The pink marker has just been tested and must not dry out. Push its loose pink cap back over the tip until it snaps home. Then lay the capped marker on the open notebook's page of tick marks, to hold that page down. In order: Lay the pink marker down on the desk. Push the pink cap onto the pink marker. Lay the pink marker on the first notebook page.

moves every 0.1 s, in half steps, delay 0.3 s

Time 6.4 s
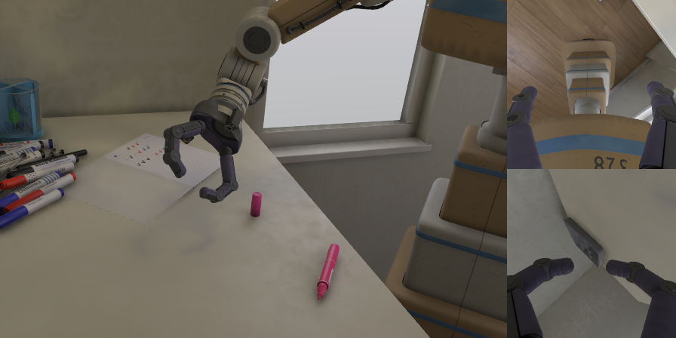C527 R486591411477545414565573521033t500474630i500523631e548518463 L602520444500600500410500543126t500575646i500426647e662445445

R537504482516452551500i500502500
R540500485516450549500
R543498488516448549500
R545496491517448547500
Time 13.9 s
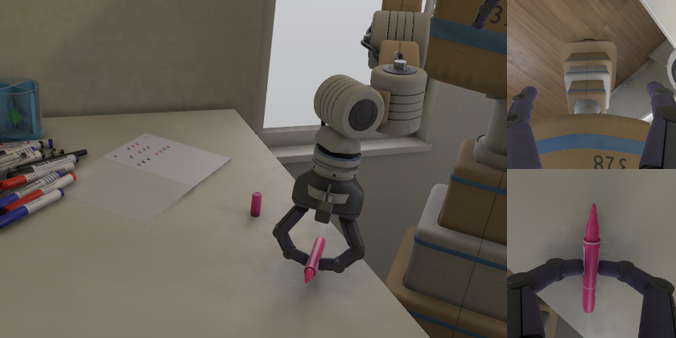C527 R527612402489599489404493529011t500485629i500513629e561547464 L602533444500600500410500543126t500575646i500426647e662457446

R484462524446516546500e529594601
R487468527442512545500e528586620
R491476529439506540500e523574629
R492484527435498534500e506560636
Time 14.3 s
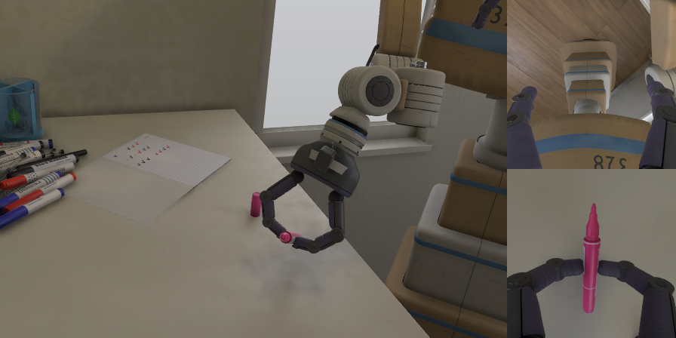C527 R518602402456580460415476546011t500485629i500513629e567568479 L602533444500600500410500543126t500575646i500426647e662457446

R492492525431490527500e486544632
R496500520436482516500e471524608
R498508514445478508500
R500510508457480503500
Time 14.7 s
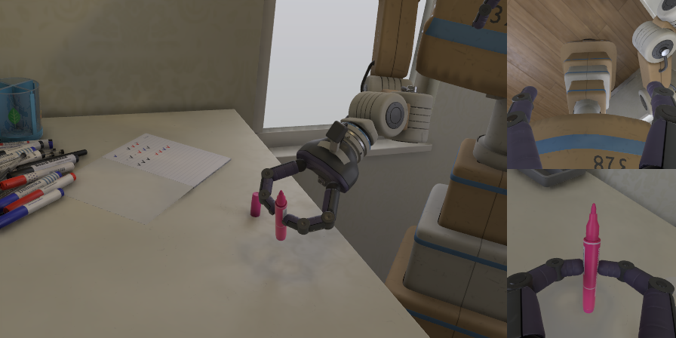C527 R514597408435542436425476562011t500485629i500513629e571584505 L602533444500600500410500543126t500575646i500426647e662457445

R498508506471486499500
R499504504484492499500
R501500503
hold
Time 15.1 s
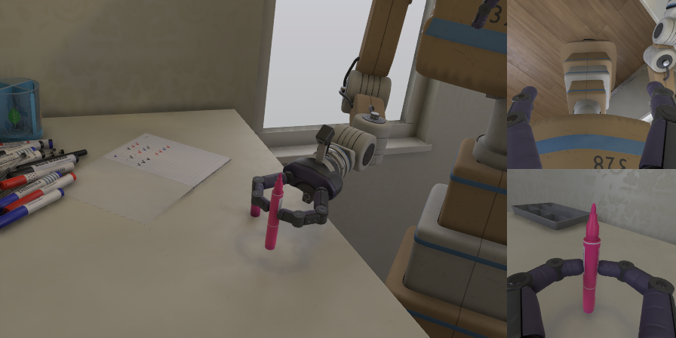C527 R513597410442508419418495558011t500485629i500513629e566587522 L602533444500600500410500543126t500575646i500426647e662457445

hold
hold
hold
R504494501
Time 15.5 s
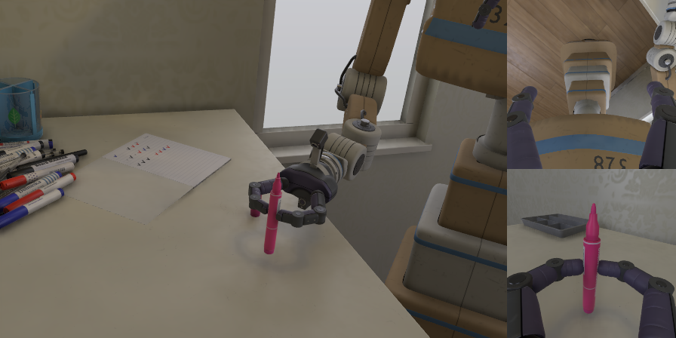C527 R513598411445503417416499555011t500485629i500513629e564587523 L602533444500600500410500543126t500575646i500426647e662457445

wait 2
R502496501
hold
R502498501
R502506501
R502516501
R502518501
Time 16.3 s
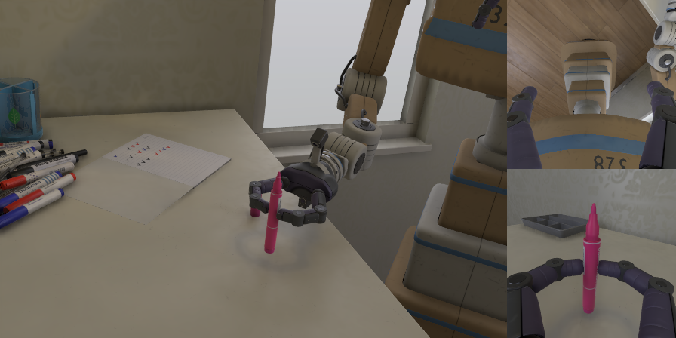C527 R513597411445503417416499555011t500485629i500513629e564587523 L602533444500600500410500543126t500575646i500426647e662457445

R502514501
R502510501
R502508501
hold
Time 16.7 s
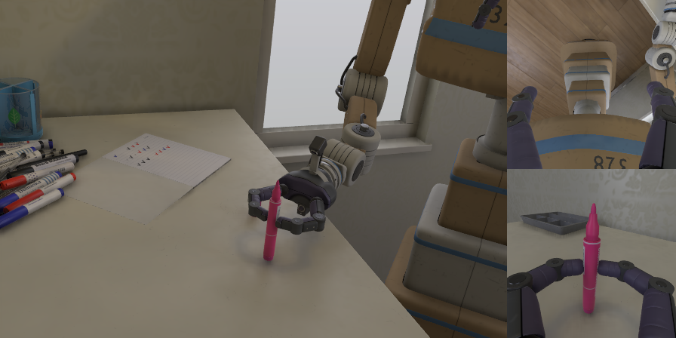C527 R513601410445503417416499555011t500485629i500513629e565587523 L602533444500600500410500543126t500575646i500426647e662457445

hold
Rt500503499i500495497
Rt500501500i500498499
R503500503t500499500i500501500
Rt500497500i500503500
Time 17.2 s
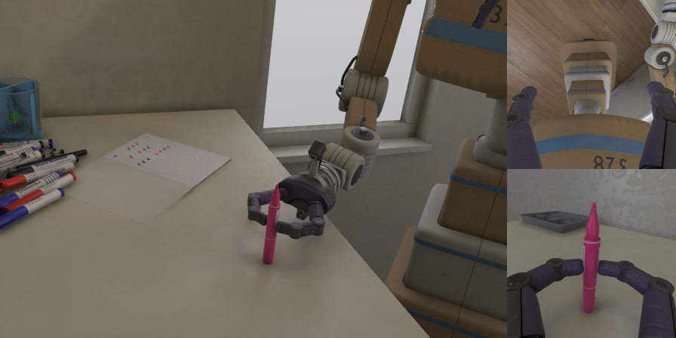C527 R513602410445503417416499555011t500485629i500513629e565587522 L602533444500600500410500543126t500575646i500426647e662457445

Rt500495500i500505500
Rt500492501i500509501
Rt500494500
Rt500497500i500505501
hold
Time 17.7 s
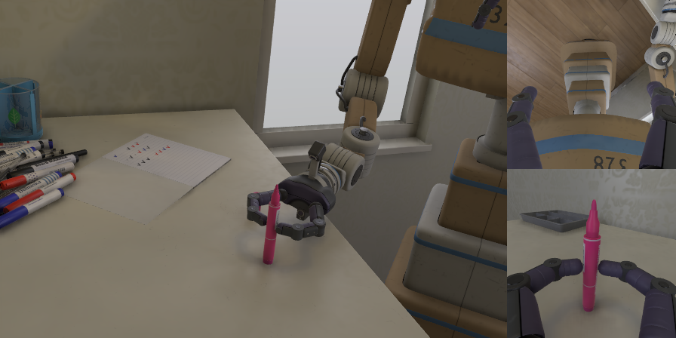C527 R513603411445503417416499555017t500482629i500516629e565587522 L602533444500600500410500543126t500575646i500426647e661457445

Rt500500501
hold
hold
hold
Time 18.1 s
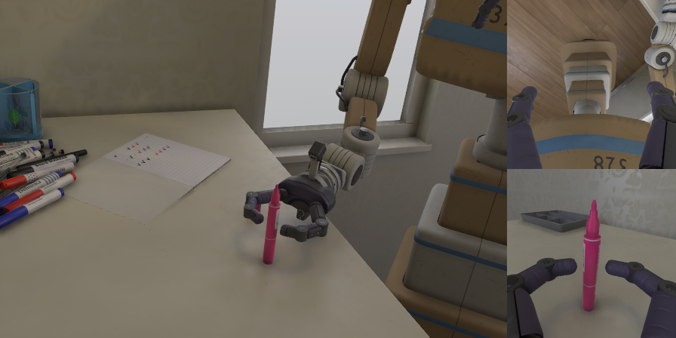C527 R513603411445503417416499555030t500476629i500523630e565587522 L602533444500600500410500543126t500575646i500426647e662457445

hold
R503496503
R512490514
R520484529501500498500
R525480548511502491500
R525478560525504480500
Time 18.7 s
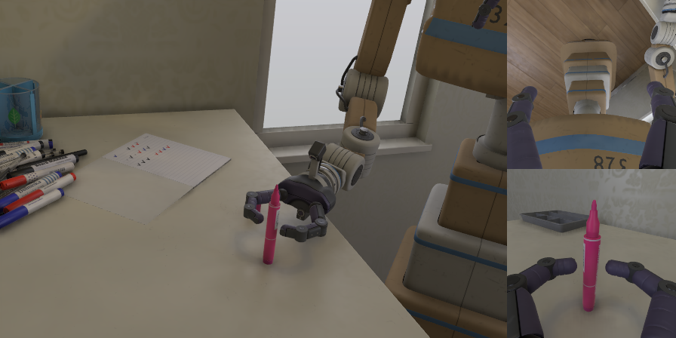C527 R513603411445503417416499555030t500476630i500523630e565587522 L602533444500600500410500543126t500575646i500426647e662457445

R515486567536506471500e506498548
R501494571542508467500
R491500570547508464500
R486504571549510463500
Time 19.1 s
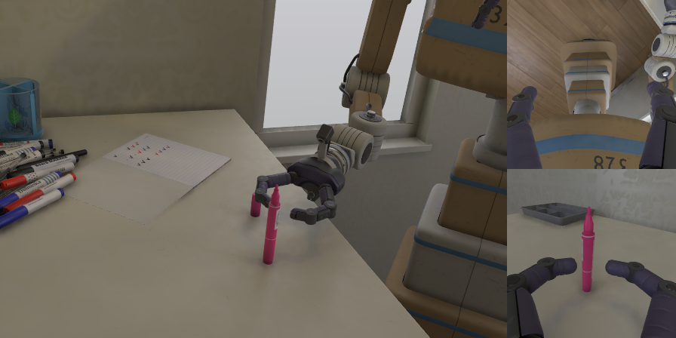C527 R517600420444514418417500556030t500476630i500523630e568588532 L602533444500600500410500543126t500575646i500426647e662457445

R484504571549510465500e457498464
R489504563544508466500e383480466
R491506556534508473500e358464485
R488506551525508480500e386460502
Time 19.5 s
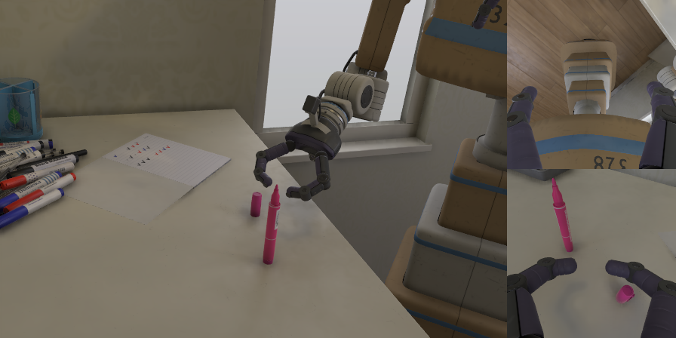C527 R516601435449553433421502561030t500476630i500523630e567588535 L602533444500600500410500543126t500575646i500426647e661457445

R492502533516504490500e442476503
hold
hold
hold
